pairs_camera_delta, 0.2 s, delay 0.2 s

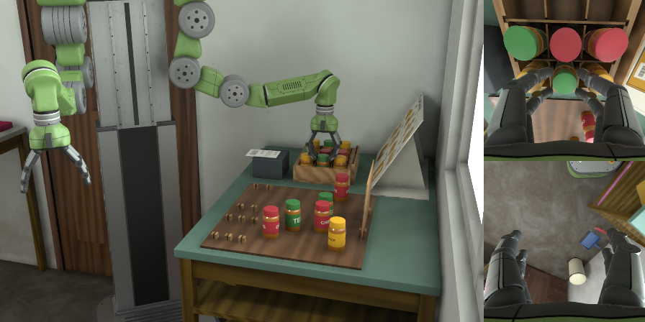R -458 51 1322, 2 94 33, 95 -12 28, 126, tips 18 -74 147, 18 74 147, -18 74 147, -18 -74 147. L 283 -20 1864, 2 94 34, 96 8 -26, 37, tips 18 27 147, 18 -26 147, -18 -27 146, -18 27 146. Base. Camera 1502, -2 -94 -33

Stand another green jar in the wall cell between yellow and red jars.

R: rotation rx=+0.0 ry=+0.0 rz=-0.1 | L: position x=-3 y=-24 z=-29 grip=+3 thumb thumb_x=+0 thumb_y=+2 thumb_z=+0 index index_x=+0 index_y=-2 index_z=+0 middle middle_x=+0 middle_y=+0 middle_z=+0 ring ring_x=+0 ring_y=+1 ring_z=+0 | base forward=+0 left=+0 turn_left=+0.0
